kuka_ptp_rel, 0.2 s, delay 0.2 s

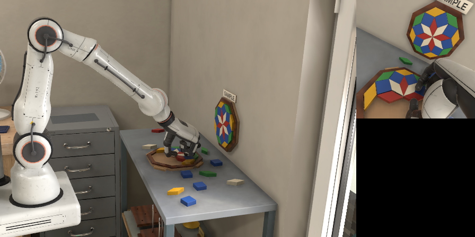R joints 4 3 126 28 18 -27, 600 37 23, 2 22 -98, 99 -11 -1, 12, tips 25 43 154, 25 90 157, 9 63 94, -14 59 83, -31 57 76. Torso joints 413. Base. Camera -21 -1311 618, 39 87 -28, 92 -40 3

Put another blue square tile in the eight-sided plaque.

PTP_REL {A1 4.90, A2 -0.43, A3 -0.17, A4 5.26, A5 3.70, A6 -11.31}
GRIP(22.6)
SET_thumb({thumb_x -0.5, thumb_y -5.1, thumb_z 0.0})
SET_index({index_x -0.5, index_y 5.0, index_z 0.0})
SET_middle({middle_x 0.0, middle_y 0.5, middle_z 1.2})
SET_ring({ring_x 0.1, ring_y -0.1, ring_z 1.5})
SET_little({little_x 0.1, little_y -0.2, little_z 1.4})
